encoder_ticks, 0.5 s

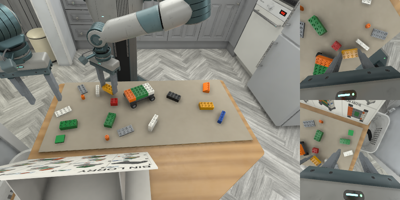R joints 104 37 -103 93 -79 84 46, 650 -221 158, 1 1 -100, 15 -99 0, 76. L joints 99 11 -108 110 -88 71 60, 493 -30 54, 0 0 -100, -60 -80 0, 62. Torso joints 568. Base. Camera 1064 92 594, -67 9 -74, 8 100 5
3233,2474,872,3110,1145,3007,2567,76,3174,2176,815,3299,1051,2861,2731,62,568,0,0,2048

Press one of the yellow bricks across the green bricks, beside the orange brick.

3232,2474,872,3109,1145,3007,2566,76,3233,2335,846,3342,1112,2918,2355,52,569,0,0,2048
